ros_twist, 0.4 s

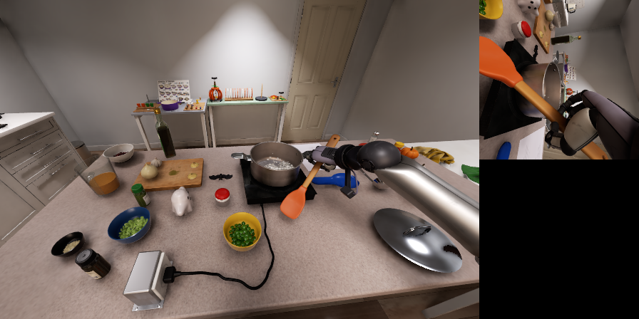R 535 -315 1137, 48 -32 -81, 73 67 16, 7, tips 14 25 90, 15 52 91, 5 38 53, -8 36 47. Base. Head -6 35. Camera 138 -11 1465, 81 -8 -58, -10 -99 0

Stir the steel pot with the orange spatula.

twist: {linear: {x: 0.143, y: 0.044, z: 0.180}, angular: {x: -0.45, y: -0.45, z: 0.35}}
gripper: {position: 0.000}
thumb: {thumb_x: 0.000, thumb_y: 0.000, thumb_z: 0.000}
index: {index_x: 0.000, index_y: 0.000, index_z: 0.000}
middle: {middle_x: 0.000, middle_y: 0.000, middle_z: 0.000}
ring: {ring_x: 0.000, ring_y: 0.000, ring_z: 0.000}
cmd_vel: {linear: {x: 0.000, y: 0.000}, angular: {z: 0.000}}
head: {pan: 0.00, tilt: 0.00}
